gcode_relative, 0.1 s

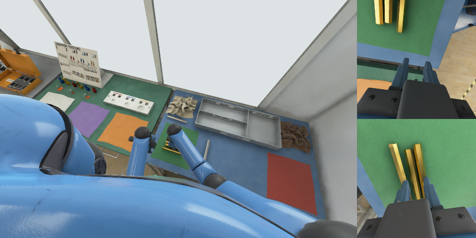R 381 132 40, 0 0 -100, 100 -2 0, 30. L 306 267 68, 0 0 -100, -100 3 0, 32. Base. Camera 95 20 896, 49 15 -86, 29 -96 0

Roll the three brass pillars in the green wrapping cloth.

T1 G91 G1 X-6.3 Y-5.8 Z3.5
T2 G91 G1 X-0.5 Y-2.9 Z-1.4 A0.0 B0.0 C0.0 S29.4
